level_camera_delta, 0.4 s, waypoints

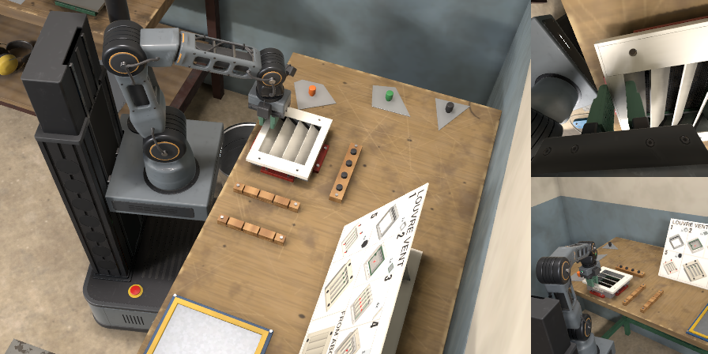R 20 1330 1125, -1 100 0, 93 1 -36, 19. Base. Camera 1386, 1 82 58, 100 -1 0

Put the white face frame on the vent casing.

R500500500500500500514 B500500500
